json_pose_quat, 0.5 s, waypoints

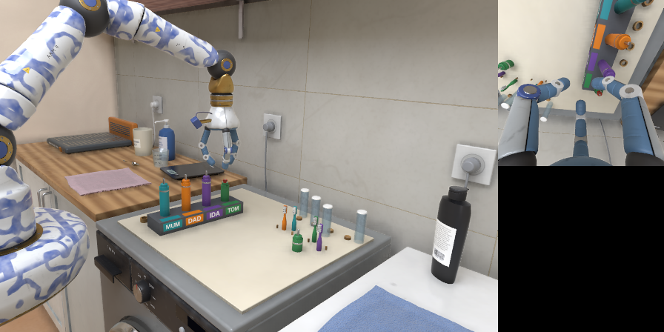R 593 11 186, 2 -1 -100, 40 92 0, 40, tips 0 -28 147, 24 14 146, -24 14 147. Base. Camera -28 -754 441, 66 70 -26, 73 -68 3
{"arm": {"position": [0.593, 0.011, 0.186], "rotation": [0.010, 0.204, 0.979, -0.003], "gripper": 0.040, "thumb": [0.000, -0.028, 0.147], "index": [0.024, 0.014, 0.146], "middle": [-0.024, 0.014, 0.147]}, "base": [0.000, 0.000, 0.000]}

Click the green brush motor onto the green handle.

{"arm": {"position": [0.623, -0.168, 0.133], "rotation": [-0.001, 0.059, 0.998, 0.000]}}
